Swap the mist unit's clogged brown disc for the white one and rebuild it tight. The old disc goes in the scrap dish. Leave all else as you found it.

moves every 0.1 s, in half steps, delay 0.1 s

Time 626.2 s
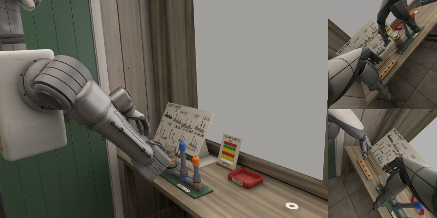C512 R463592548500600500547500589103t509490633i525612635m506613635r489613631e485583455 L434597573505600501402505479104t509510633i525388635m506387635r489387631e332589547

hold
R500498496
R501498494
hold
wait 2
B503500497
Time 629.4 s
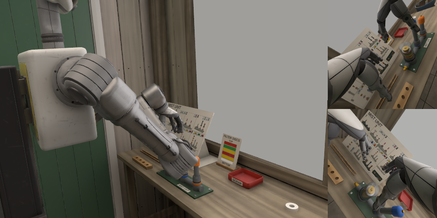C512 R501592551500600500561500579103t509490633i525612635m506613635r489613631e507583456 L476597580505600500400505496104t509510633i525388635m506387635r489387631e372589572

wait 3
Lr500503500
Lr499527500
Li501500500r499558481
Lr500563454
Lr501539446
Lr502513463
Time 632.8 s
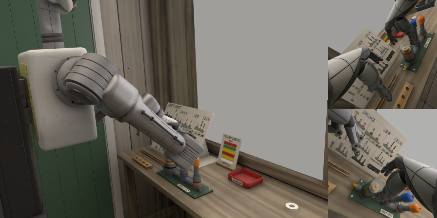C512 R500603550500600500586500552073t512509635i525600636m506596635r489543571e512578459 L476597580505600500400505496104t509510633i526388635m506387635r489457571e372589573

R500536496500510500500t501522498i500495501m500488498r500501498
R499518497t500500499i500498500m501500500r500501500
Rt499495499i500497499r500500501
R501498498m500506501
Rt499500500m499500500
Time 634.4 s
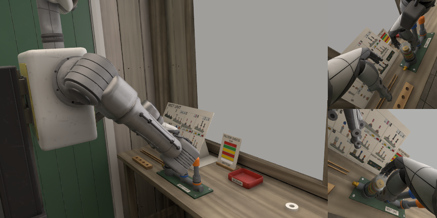C512 R500610550500600500589500546052t513515634i526584636m507584635r489543571e508581458 L476597580505600500400505496104t509510633i526388635m506387635r489457571e372589573

Rt501522496i499489498m500487497r500500497
Rt501522496r500500497
Rt501522497r500500497
Rt501522497r500500497
R499498497501490498500t501522496r500501497
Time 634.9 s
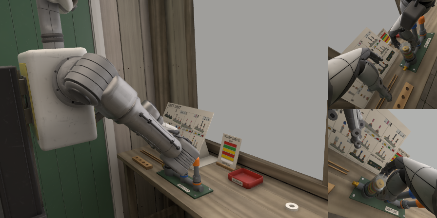C512 R500610550500600500589500546051t513516634i526583635m507583635r489544566e508581458 L476597580505600500400505496104t509510633i526388635m506387635r489457571e372589573

R499500497501446498500t501522496r500501497e552478462
R499500497500404500500t501522496
R500500496502386501500t501523496i499490499r500501498e599438430
R500500496501382503500t501523496
R500502496501380503500t501523496r499501499
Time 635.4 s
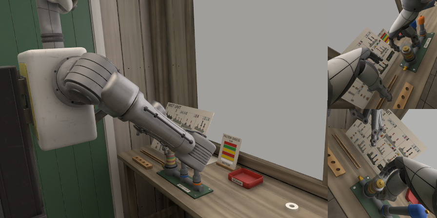C512 R500610550501600499549500587051t513516634i526583635m507583635r489545562e523573448 L476597580505600500400505496104t509510633i526388635m506387635r489457571e372589572

R500502496501382503500t501522496r499502499
R500500496501392503500t501523496
R500502496501402503500t501522496
R502502496499408502500t501523496
R504502497499410502500t501523496
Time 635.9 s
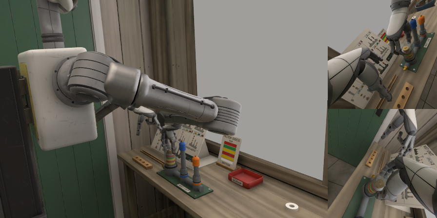C512 R500610550501600500451501587051t513516634i526583635m507583635r488547560e542544447 L476597580505600500400505496104t509510633i526388635m506387635r489457571e372589572

R504502497499408502500t501522496
R502500496497398501500t501522496
R502500496497386501500t501522496i499489498
R501500498497380501500t501521496
R499500497498380499500t501521496
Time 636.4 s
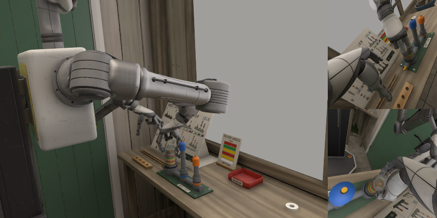C512 R500610550501600501401500515050t513517634i526583635m507584635r488547560e536536466 L476597580505600500400505496104t509510633i526388635m506387635r489457571e372589572

R499500497498382499500t501521496e412488609 L499498497
R499500497496390498500t500516498i499491499m499490498
R499500497497430496500t500506500i500497500m500497500
R499500497497472496500t500499500i500501500m500501500
hold
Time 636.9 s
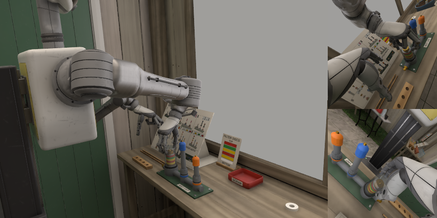C512 R500610550499600501430500428051t513516634i526584635m507584635r488547560e518534488 L476597581505600500400505496104t509510633i526388635m506387635r489457571e372589572

Ri500501500m500501500
Rt500499500i500501500m500501500
Rt500498500i500503500m500503500
Rt499496500i500504500m500504500
Rt500498500m500503500r500499501
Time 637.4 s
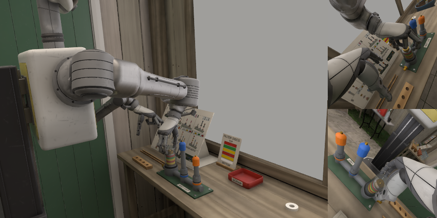C512 R500610550500600500432500426056t513514634i526586635m507587635r488547560e517534489 L476597580505600500400505496104t509510633i526388635m506387635r489457571e372589572

Rm500501500r500498505
Ri499500500r500499505e495518497
Rr501499506e490540493
Rr501499506e484550491
Re479550493
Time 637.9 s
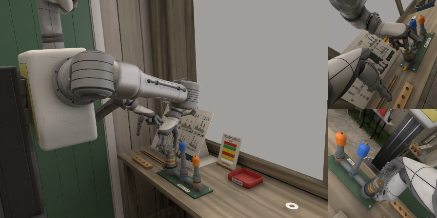C512 R500610550500600500432500426061t512512634i526589635m507590635r489545565e517538488 L476597580505600500400505496104t509510633i526388635m506387635r489457571e372589573

Rr500499504e480540496
Rr500499502
hold
hold
R499498497501548498500e536482476
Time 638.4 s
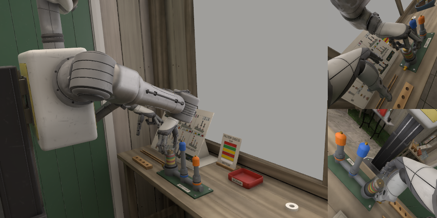C512 R500610550500600500432500426061t512512634i525589635m507590635r489544571e514546487 L476597580505600500400505496104t509510633i526388635m506387635r489457571e372589573

R499500497500598500500e567490439
R503498495502618501500
R503498495503620504500e567536393
R500496496503620504500
R499498497504618502500
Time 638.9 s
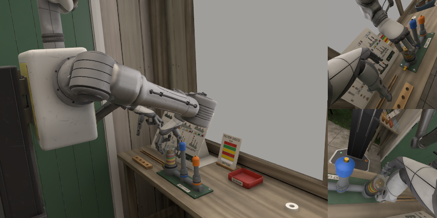C512 R501610550502600499400502495061t512512634i525589635m507590635r489543571e529548470 L476597580505600500400505496104t509510633i526388635m506387635r489457571e372589572

R497498496504618502500
R497498496504618502500e504562404
R497498496504620502500
R496498495504618500500e448602445
R495498497504618500500
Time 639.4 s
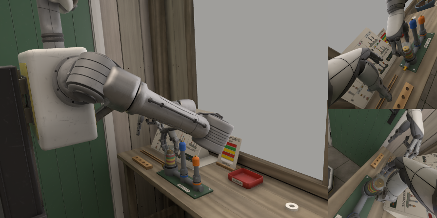C512 R501610550500600498450502586061t512512634i525589635m507590635r489543571e533562445 L476597580505600500400505496104t509510633i526388635m506387635r489457571e372589572

R496498498504620500500
R498498499504618497500
R498498499500620496500
R498498499499620497500
R496498498499612497500t500502500i500498500m500498500e399526577
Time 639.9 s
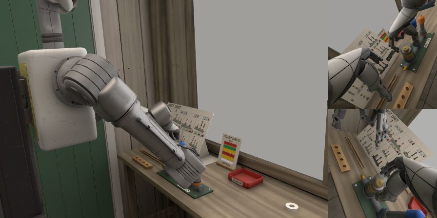C512 R501610550499600500553501585061t512512634i525589635m507590635r489543571e508587446 L476597580505600500400505496104t509510633i526388635m506387635r489457571e372589573

R496500498500568496500t501506500i500495500m500495500
R498498499500526496500i500495500
Ri500495500m500495500
R500498496498492499500t500502500i500499500m500499500
R499498497498452499500t501511499i500497500m500496499r500500498
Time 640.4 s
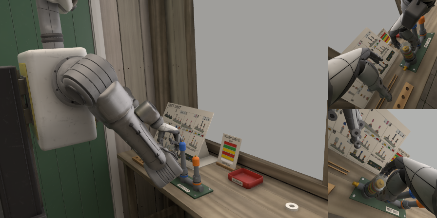C512 R500610550500600501589500546054t513515634i526584635m507585635r489543571e494590456 L476597580505600500400505496104t509510633i526388635m506387635r489457571e372589572

R499498497500408500500t501519498i499493499m499493498r500500497e584478441
R499498497500386500500t501522497i499490499m499491498r500500497
R502498496502380501500t502523496i499488498m500489497r500500497
R501498498502380501500t501522496r500500497
R501498498501382503500t501522496r500500497
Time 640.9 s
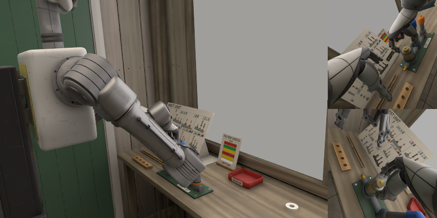C512 R500610550501600499531501595050t513517634i525584635m506584635r489544568e514583444 L476597580505600500400505496104t509510633i526388635m506387635r489457571e372589572

R499498497500382504500t501522496r500500497
R502498496500382504500t501523496m500490498r500501497
R502498496501382503500t501523496r500501497
R501498498501384503500t501523496r500501497e511426581
R501498498499384502500t501522496
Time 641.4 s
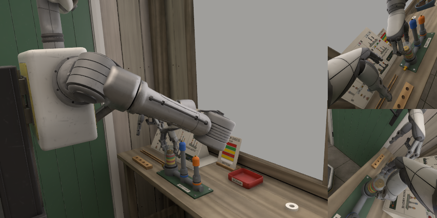C512 R500610550502600500430501571050t513517634i526584635m507584635r489544563e536556448 L476597580505600500400505496104t509510633i526388635m506387635r489457571e372589572

R501498498498382504500t501522496r500501498
R501498498499380502500t501522496r499502499
R499498497497380501500t501522496
R499498497498380499500t501521496
R498498499498390499500t500516497i499491499m500491498e428450600
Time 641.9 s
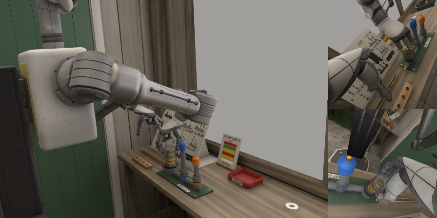C512 R500610550500600501404500471050t513518634i526584635m507584635r489546560e526544475 L476597580505600500400505496104t509510633i526388635m506387635r489457571e372589572

R499496497496430498500t500506500i500497500m500497500
R499496497497472496500t500499500i500501500m500501500
hold
R500498496500508500500i500501500m500501500
R499498497500550500500t500499500e525504475
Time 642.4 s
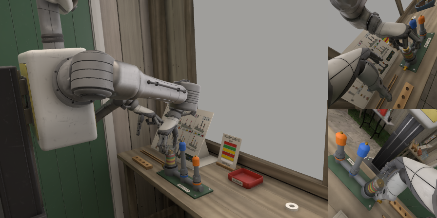C512 R500610550500600500432500426054t513516634i526586635m507586635r488547560e517538488 L476597580505600500400505496104t509510633i526388635m506387635r489457571e372589573

R499498497500592500500t500498500i500503500m500503500
R500498496502614501500t499497500i500504500m500504500e572522412
R501498494502618501500m500503500r500499501
R500498496502618501500i500501500m500501500r501498505
R499498497504618502500r501499506
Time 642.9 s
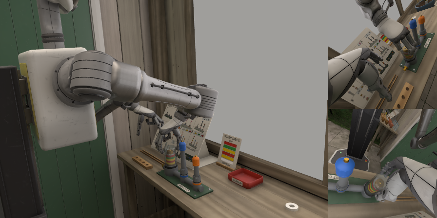C512 R501610550502600499400502495060t512513634i526590635m507590635r488546561e531541471 L476597580505600500400505496104t509510633i526388635m506387635r489457571e372589572

R497498496504614502500r500499506
R498498495505608503500r500499506
R496498495505604503500
R495498497505604503500r500499503
R495498497504608500500
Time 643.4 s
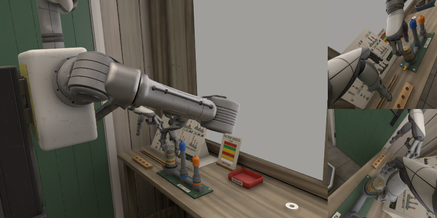C512 R501610550501600498444502583061t512512634i526590635m507590635r489544570e540549447 L476597580505600500400505496104t509510633i526388635m506387635r489457571e372589572

R496498498503614499500
R498498499504618497500
R498498499502620496500
R496498498501620498500
R496498498501620498500
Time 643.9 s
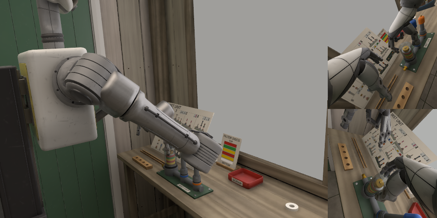C512 R501610550499600500544501590061t512512634i526590635m507590635r489543571e522576445 L476597580505600500400505496104t509510633i526388635m506387635r489457571e372589573

R496498498500592496500t501503500i500496500m500496500e417532566
R496498498498544495500t501505500i500495500m500495500
R499498497497512496500i500495500m500495500
Rt501504500i500495500m500495500
R501498498500474500500t500505500i499498500m500498500
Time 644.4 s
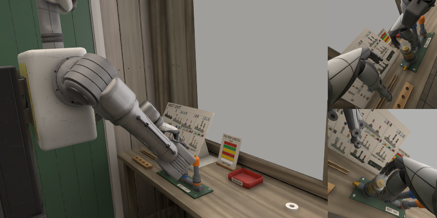C512 R500610550500600500589500546054t513515634i526585635m507586636r489543571e505584457 L476597580505600500400505496104t509510633i526388635m506387635r489457571e372589573

R499500497500428500500t501514498i499495499m500495498r500500497
R499498497500394500500t502522496i499491498m500492497e595454433
R500498496500382500500t501522496i499491499m500491498r500500497
R500498496502382501500t501523496i499489499m500489498r500500497e600418449
R499498497501382503500t501522496r500500497
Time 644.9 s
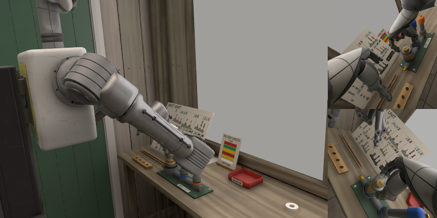C512 R500610550501600499541501591050t513517634i526584635m507584635r489543568e521576446 L476597580505600500400505496104t509510633i526388635m506387635r489457571e372589572

R501498498501384503500t501522496r500500497
R502498496500390504500t501522496r500501497
R502498496500396504500t501523496r500501497e543388543
R504498497501398503500t501522496r500501497
R503498499499398502500t501522496r500501498
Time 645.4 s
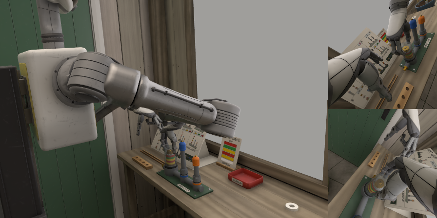C512 R500610550501600500443501582050t513517634i526584635m507584635r489544563e540547448 L476597580505600500400505496104t509510633i526388635m506387635r489457571e372589572

R501498498499392502500t501522496r500501498
R501498498499384502500t501522496r500501499
R501498498497382501500t501521496r500501499
R498498499498382499500t501521496i499488498
R498498499498380499500t501521496
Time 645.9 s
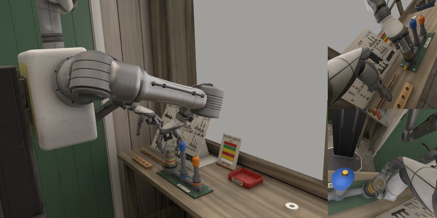C512 R501610550500600501400500495050t513518634i526585636m507584635r489546561e532539470 L476597580505600500400505496104t509510633i526388635m506387635r489457571e372589572

R499498497498386499500t500517498i499490499m499491498e415476602
R499498497497424496500t500506499i499496499m500496499
Rt500500499i500501500m500501500
R499498497499494497500t500499500
Ri500501500m500501500
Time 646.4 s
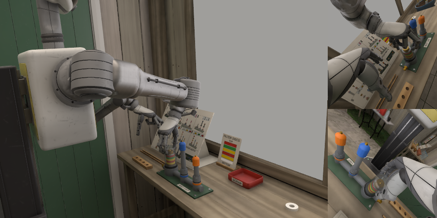C512 R501610550500600500432500427052t513517634i526585635m507585635r489546560e518535488 L476597581505600500400505496104t509510633i526388635m506387635r489457571e372589572

Ri500501500
Rt500498500i500503500m500502500
R497498496t499497500i500504500m500504500
Ri500503500
Ri500501500m500502500r500499504
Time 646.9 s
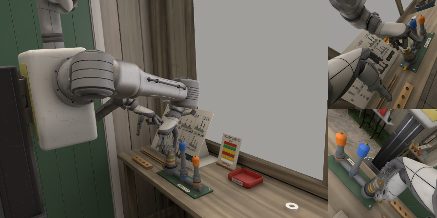C512 R500610550500600500432500426058t513514634i526589635m507588636r489546560e517535489 L476597580505600500400505496104t509510633i526388635m506387635r489457571e372589572

Ri499499500r500499506e492520498
Rm500499500r500499506e487538495
Rr500499506e483546493
Rr500499505e480544496
Rr500499504
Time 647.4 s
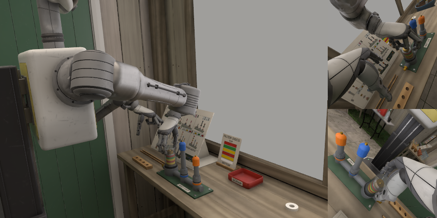C512 R500610550500600500432500426060t512513634i525589635m507590636r489545567e516542487 L476597580505600500400505496104t509510633i526388635m506387635r489457571e372589572

hold
hold
R499498497500548500500e534484475
R499498497502598501500e570492438
R503496495502618501500
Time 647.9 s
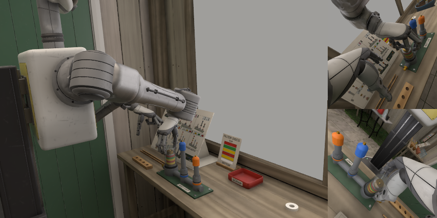C512 R500610550501600500423500436060t512513634i525589635m507589636r489544571e517544485 L476597581505600500400505496104t509510633i526388635m506387635r489457571e372589572

R502496492501618503500e568532396
R500498496503620504500
R499498497504620502500
R497498496504620502500
R498498495504618502500
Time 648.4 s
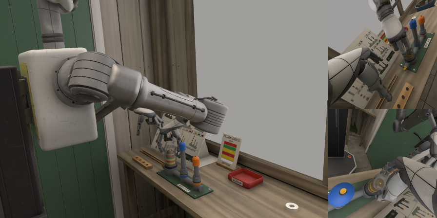C512 R501610550502600499408502538060t512513634i525589635m507589636r489544571e534551458 L476597580505600500400505496104t509510633i526388635m506387635r489457571e372589572

R497498496504616502500e480580423
R495500497504618502500
R495500497504620500500
R496498498504618497500
R498498499502618496500
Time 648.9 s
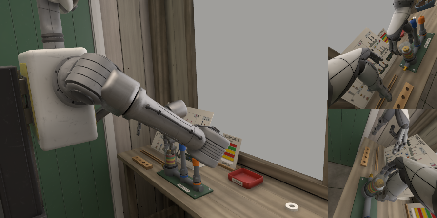C512 R500610550499600499491501600060t512513634i525589635m507589636r489544571e527571441 L476597580505600500400505496104t509510633i526388635m506387635r489457571e372589572

R498498499501620498500
R498498499501620498500
R496500498500610496500t500502500i500498500m500498500
R497500496498570495500t501505500i500495500m500495500
R497498496497526496500m500495500
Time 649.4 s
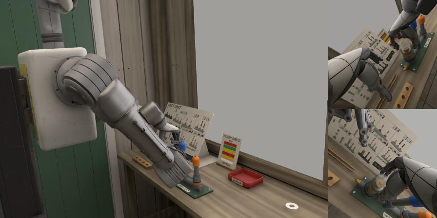C512 R501610550498600501583501556060t512513634i525589635m507589636r489544571e499589454 L476597580505600500400505496104t509510633i526388635m506387635r489457571e372589573

Rt501504500i500495500m500495500
R500498496501494498500i500498500m500498499
R499498497501452498500t501512499i500495500m500495499r500500498e549488467
R499498497500408500500t501520497i499491499m500492498r500500497
R501498498500386500500t501522496i499490498m500490497r500500497e608456431
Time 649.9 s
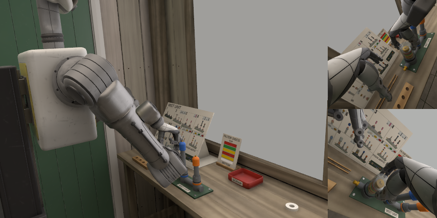C512 R500610550500600500581500558052t513516634i526585636m507585635r489544571e500589454 L476597580505600500400505496104t509510633i526388635m506387635r489457571e372589572

R501498498502380501500t502523496i499489498m500489497r500500497
R499498497501380503500t502523496r500500497
R499498497501382503500t502523496m500489498r500500497
R499498497501382503500t502523496r500501497
R500498496501382503500t502523496r500501497
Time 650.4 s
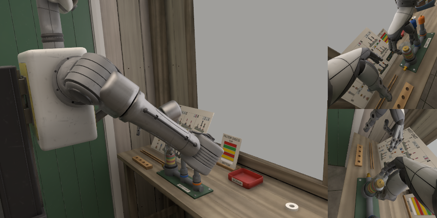C512 R500610550501600499488501599050t513517634i526584635m507584635r489544566e527571442 L476597580505600500400505496104t509510633i526388635m506387635r489457571e372589572

R502498496500382504500t502523496r500501497e540400560
R502498496498382504500t501523496r500501497
R501498498499382502500t501522496
R499498497499382502500t501522496i498488499r500501498
R499498497499380502500t501522496r500501499
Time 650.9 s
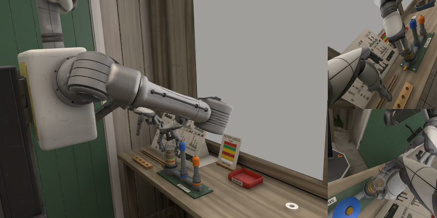C512 R500610550502600500407501536050t513518634i526584635m507584635r489546561e535548458 L476597580505600500400505496104t509510633i526388635m506387635r489457571e372589572

R498498499497380501500t501522496
R498498499498380499500t501522496
R497498496498390499500t501516497i499491499m500491498e428452600
R497498496496430498500t500506500i500497500m500497500
R499498497497472496500t500501500i500501500m500501500
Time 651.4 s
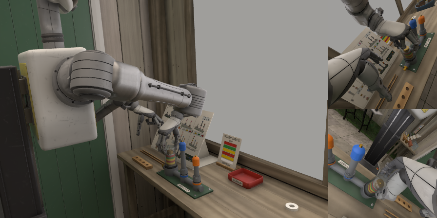C512 R500610550499600501424500435050t513517634i525584636m507584635r489546560e520539485 L476597580505600500400505496104t509510633i526388635m506387635r489457571e372589572

Rt500499500i500501500m500501500
R499498497500508500500i500501500m500501500
R497498496500548500500i500501500m500501500e526506473
R497500496500592500500t500498500i500503500m500503500
R500498496500614500500t499497500i500504500m500503500e573520407
